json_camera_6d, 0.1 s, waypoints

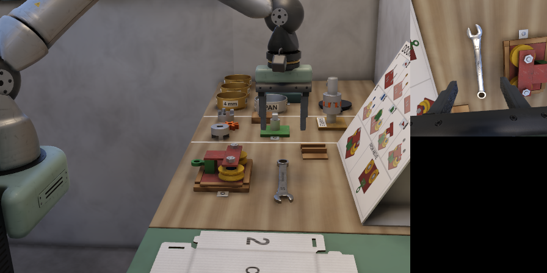R 163 -27 1063, 4 95 32, -99 -1 16, 70. Camera 459, -4 -95 -32
{"arm": {"position": [0.163, -0.027, 1.063], "rotation": [-0.155, 0.323, -0.934, -0.987, -0.011, 0.160], "gripper": 0.070}}

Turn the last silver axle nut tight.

{"done": true}
